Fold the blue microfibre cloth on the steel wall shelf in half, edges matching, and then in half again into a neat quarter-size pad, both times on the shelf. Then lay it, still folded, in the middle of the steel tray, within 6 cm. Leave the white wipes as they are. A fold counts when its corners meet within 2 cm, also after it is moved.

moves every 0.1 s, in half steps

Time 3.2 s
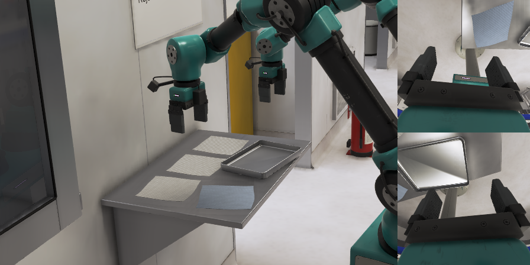C519 R556646759500600500556500583094 L488629641501600500556500583094

hold
L520518516500492500500
L554546544500480500500
L576564562500472500500
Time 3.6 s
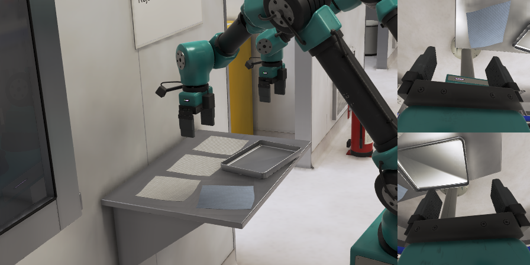C519 R556646759500600500556500583094 L496635647500600500548500588094

L579568566500470500500
L577568566500470500500
L579568568502468500500
L578566564502468500500
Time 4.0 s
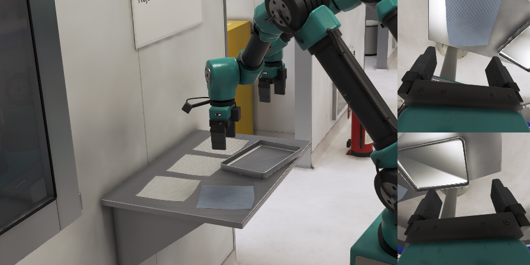C519 R556646759500600500556500583094 L513650661500600500526500597094

L578566564500470500500
L559550547500478500500
L527522521
hold
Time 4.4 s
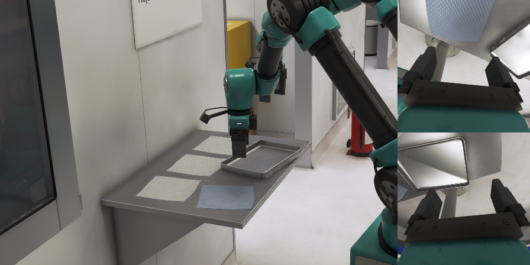C519 R556646759500600500556500583094 L523658669500600500513500599094

hold
hold
hold
L470540492500500500486
L440578486
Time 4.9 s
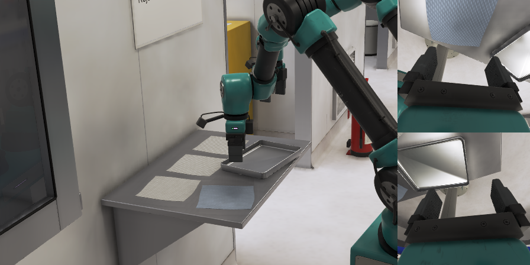C519 R556646759500600500556500583094 L518664668500600500513500599087

L440590486
L455584491
L474578495
L489570498
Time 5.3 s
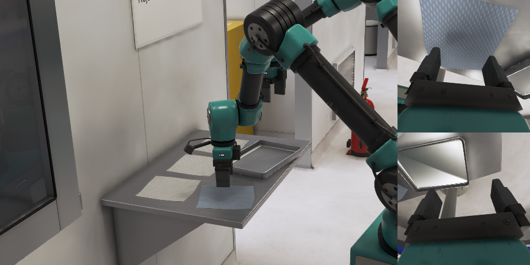C519 R556646759500600500556500583094 L510682666500600500513500599080

L498566498
L500556500
L500534500
hold
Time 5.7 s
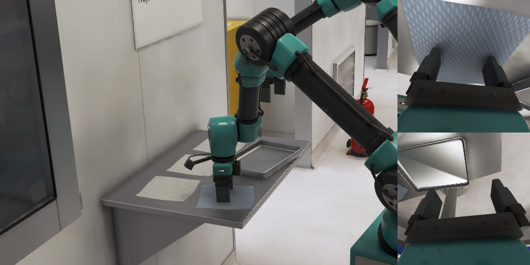C519 R556646759500600500556500583094 L510692666500600500513500599080

hold
hold
hold
L502504500
L502508500
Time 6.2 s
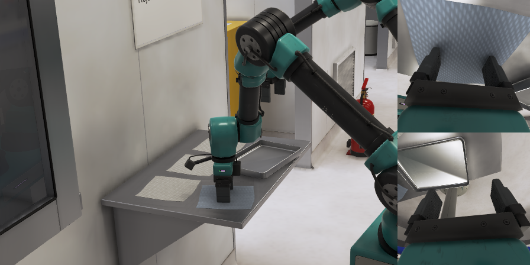C519 R556646759500600500556500583094 L510692666500600500513500599080

L500512500
L500512500
L500500500
hold
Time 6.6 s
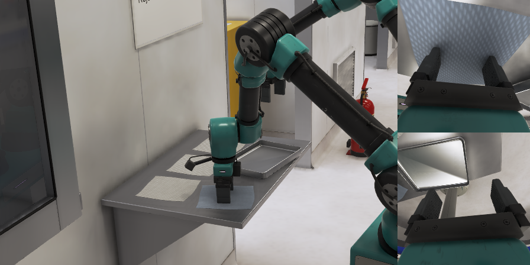C519 R556646759500600500556500583094 L510693666500600500513500599080

hold
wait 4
L500502500
L496502493502502500500
L486502472502514500500
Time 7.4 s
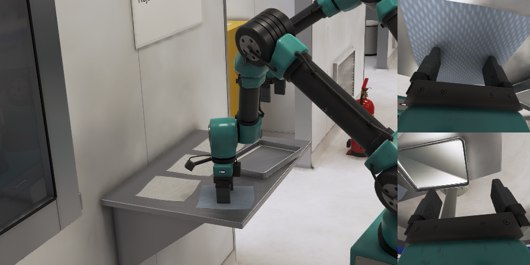C519 R556646759500600500556500583094 L510693665500600500514500599080

L478504453500524500500
L475504446500528500500
L475504446502528500500
L474504444502528500500
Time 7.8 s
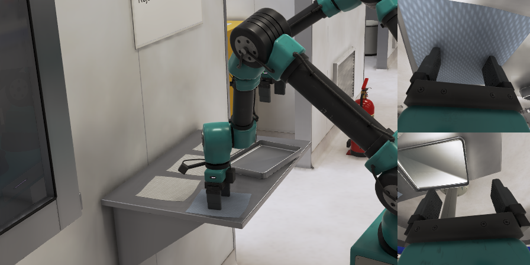C519 R556646759500600500556500583094 L505693655500600500533500595080

L478504449500526500500
L486504472
L496504491502504500500
L500504500
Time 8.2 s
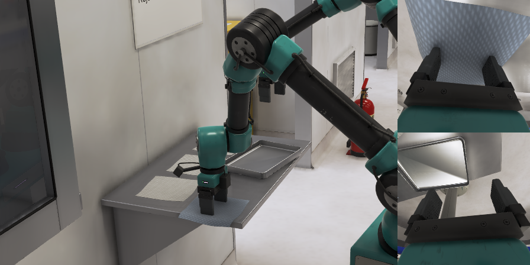C519 R556646759500600500556500583094 L502693648500600500543500590080

hold
hold
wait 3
L499486494515500493484
L495466487528502486500
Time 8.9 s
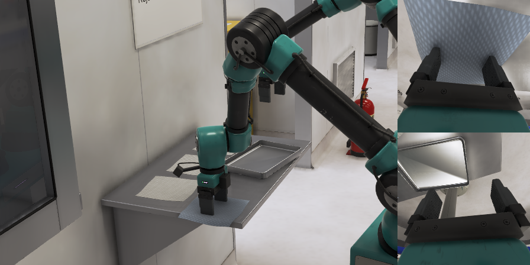C519 R556646759500600500556500583094 L502692648502600504543495590080

L490460482533500483500
L490472480533500483500
L489482476534500485500
L489488474534500485500
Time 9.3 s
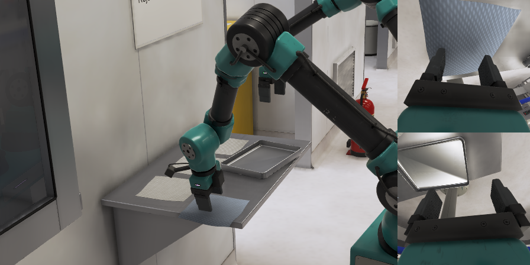C519 R556646759500600500556500583094 L500685643514595529541468585064

L487490468535500483500
L487492466539500480500
L485492464542500477500
L487498464548500474500
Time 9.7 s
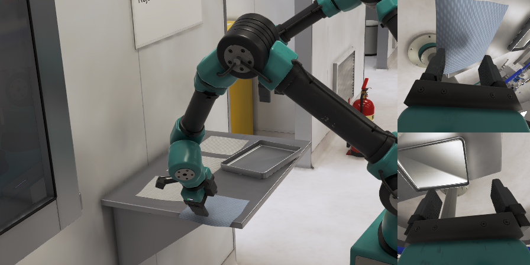C519 R556646759500600500556500583094 L496683636526580555534439572064

L487506464558500472500
L485518468563500471500
L486532472565502468500
L495538485560502472500
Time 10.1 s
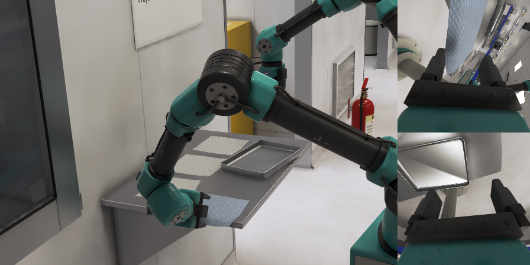C519 R556646759500600500556500583094 L493686629539541582518409537064

L505538503550500476500
L512530520533500483500
L516516529
L513504526504500497500
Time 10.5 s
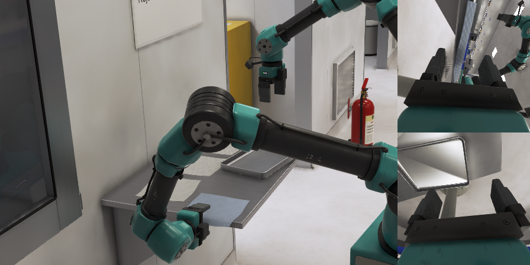C519 R556646759500600500556500583094 L495692633542514590506401513064

L506500511
hold
hold
L500500500500502500460
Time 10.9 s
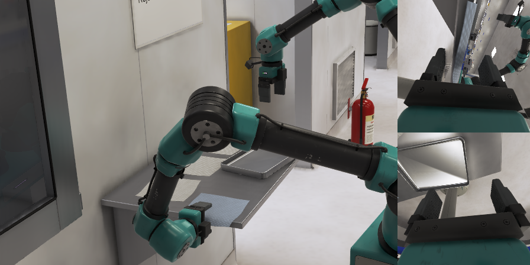C519 R556646759500600500556500583094 L495692634542514590506401512064

L500500500500500500460
L500500500500500500460
L500500500500500500460
L500500500500500500460
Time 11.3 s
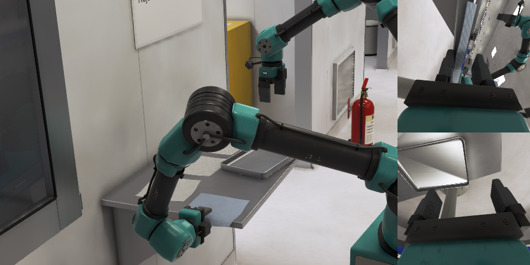C519 R556646759500600500556500583094 L495692634542513590506401512031

L500500500500500500464
hold
hold
hold
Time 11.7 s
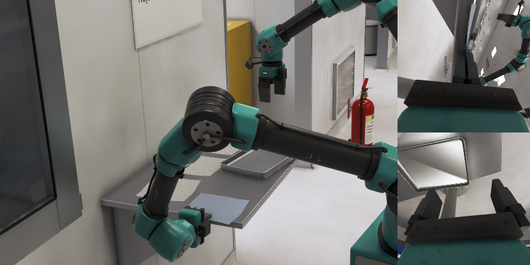C519 R556646759500600500556500583094 L495692634542514590506401512002

hold
hold
L500492500487500507500
L500480500465500517500
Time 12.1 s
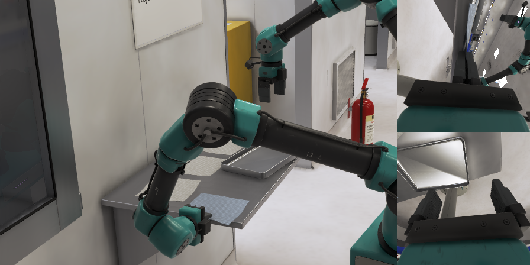C519 R556646759500600500556500583094 L495691634542521588509402519002

L502472502449500522500
L503474505446500523500
L504476511446500525500
L507474515446500525500
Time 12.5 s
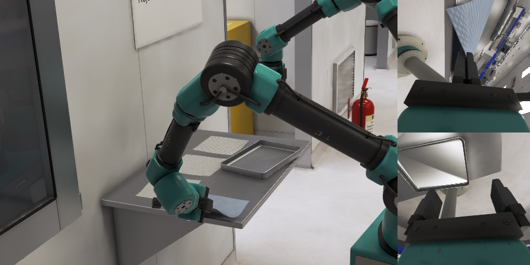C519 R556646759500600500556500583094 L496686636534561571526421556002

L508474519448500525500
L508478521449500522500
L511480522451500522500
L511482522455500521500
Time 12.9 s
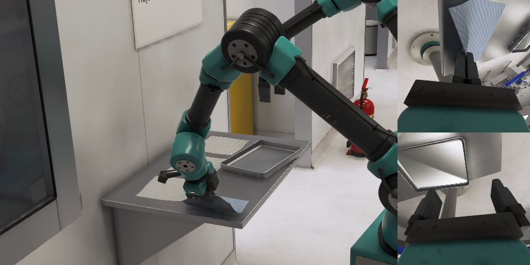C519 R556646759500600500556500583094 L499681640522587544537451579002

L508486521459500520500
L509488523461500518500
L511490524461500518500
L513492524459500519500
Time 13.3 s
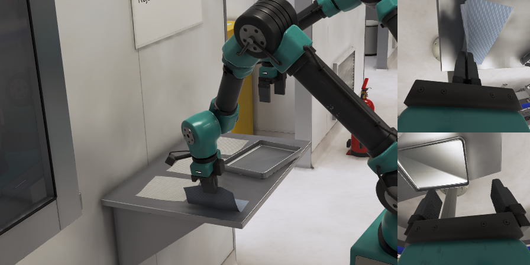C519 R556646759500600500556500583094 L501678645509598515542482589002

L513496526455500521500
L512502530450500524500
L513510532448498525500
L515518534446498525500
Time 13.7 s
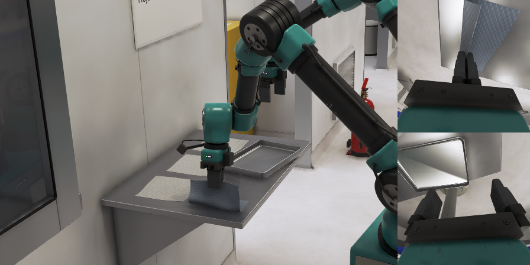C519 R556646759500600500556500583094 L504679651491597478541524588002

L515526532446500525500
L512534530448500525500
L509544525455500521500
L508546519465500517500
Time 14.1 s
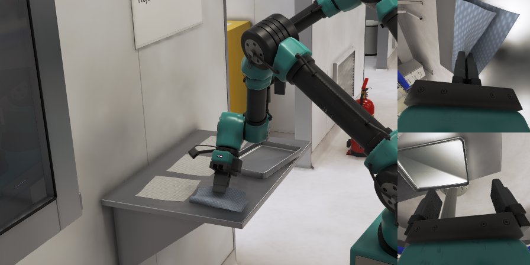C519 R556646759500600500556500583094 L506687657476580445534560573002

L506528507481500508500
hold
hold
hold
L500500500500500500514
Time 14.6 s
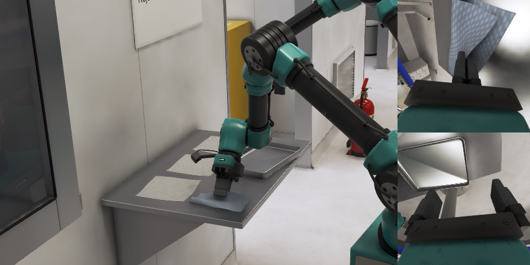C519 R556646759500600500556500583094 L507689658474577441532564570002

L500498500
L500496502
L504494511
L511492524502500500500
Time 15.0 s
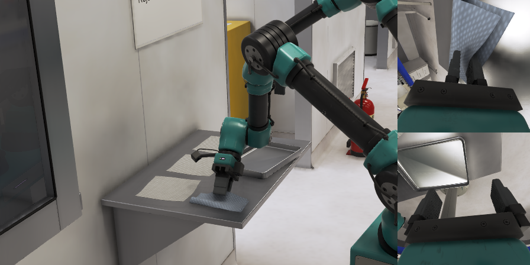C519 R556646759500600500556500583094 L507688659474577441532564570016

L515486534506500499500
L515476534511500496540
L510468520522496489540
L502466502534490485540
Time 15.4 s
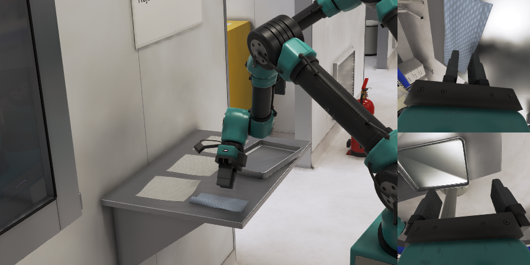C519 R556646759500600500556500583094 L510684665478583449534556576025

L494466489545482483535
L493468487549478482500
L493472487542472487500
L496478489529468492500
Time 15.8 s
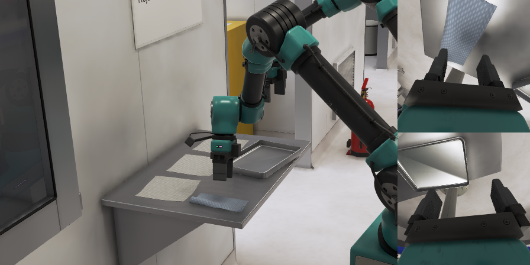C519 R556646759500600500556500583094 L509677663494597477524524594060

L496484489520466496500
L496486491518462498500
L496488491516456499500
L494488491512452500500
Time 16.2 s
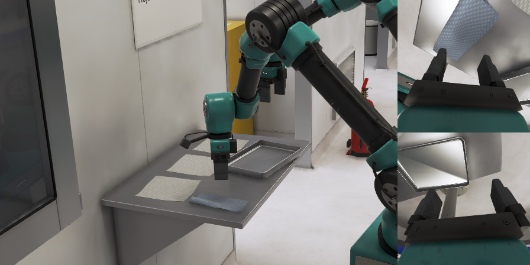C519 R556646759500600500556500583094 L508674660501600490496510599060

L496490493511448502500
L498490492511444502500
L496490493509440502500
L496494493507436503500
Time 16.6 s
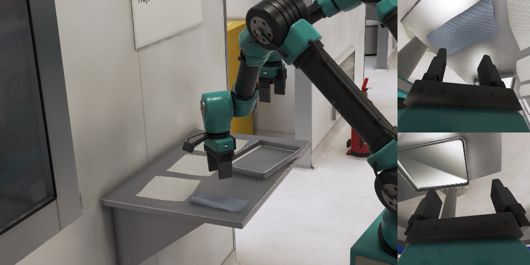C519 R556646759500600500556500583094 L507671659502600498455502589060

L496496493503430504500
L497498495500434502500
L500500498502458500500
hold
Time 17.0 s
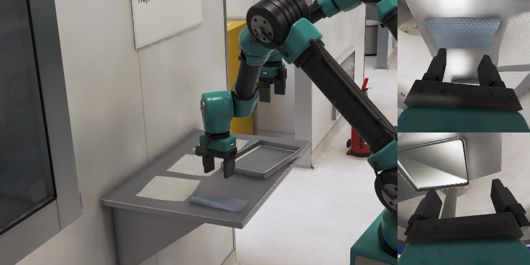C519 R556646759500600500556500583094 L507671658500600501421500561060

L500500500500498500500
hold
hold
L485534476
L471568457498502500500
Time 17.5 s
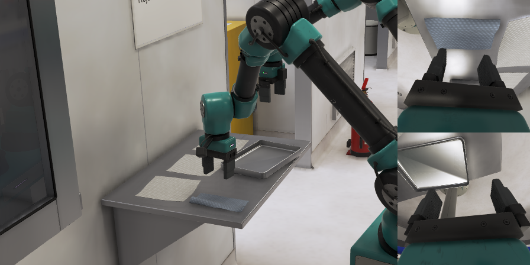C519 R556646759500600500556500583094 L505673656500600501420500560060

L474574462
L488560480
L494550491
L500536498
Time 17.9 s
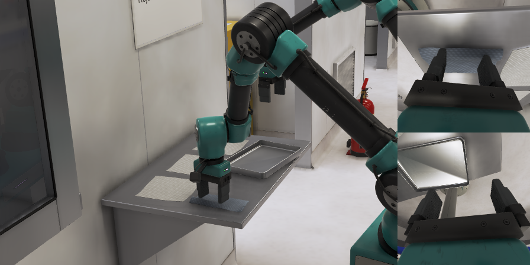C519 R556646759500600500556500583094 L502688650500600500421500561060

L503522505
L504514509
L504512509
L503514504
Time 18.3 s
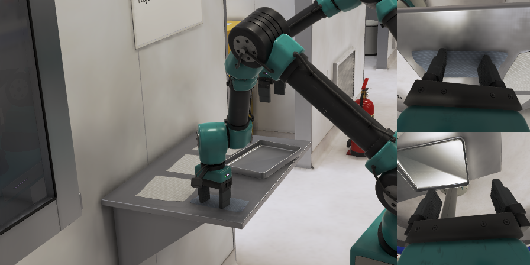C519 R556646759500600500556500583094 L502692652500600500421500561060

L500508502
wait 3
L500502500
hold
L500504500500502500500
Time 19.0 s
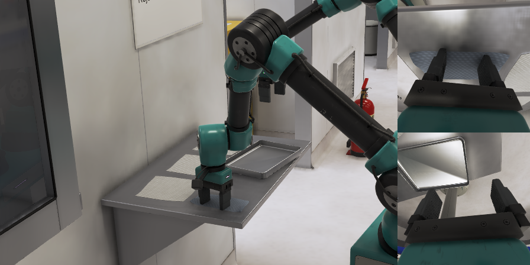C519 R556646759500600500556500583094 L502693652500600500421500561060

L498504498500516500500
L498504498500530500500
L496504499500536500500
L496504499500538500500
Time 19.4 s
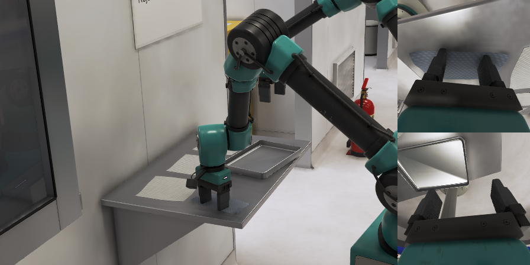C519 R556646759500600500556500583094 L502693652500600500433500574060

L495506497500538502500
L495506497498538502500
L495504497498538500500
L496504499500538500500
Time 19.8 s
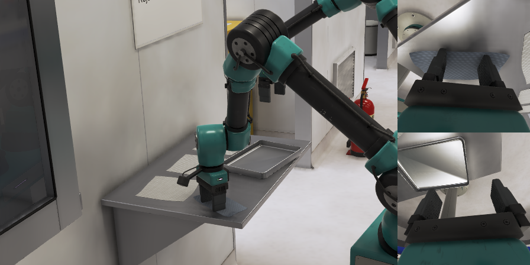C519 R556646759500600500556500583094 L501693651500600500456500590060

L496504499500538500500
L496506499500540500500
L496504499500540500500
L498504498500538500500
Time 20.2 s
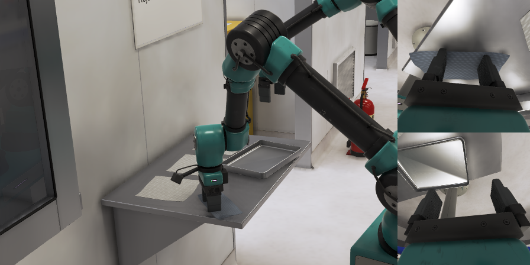C519 R556646759500600500556500583094 L500693651500600500484500599060

L496506499500538502500
L496506499500538502500
L496504499500538500500
L496504499500538500500
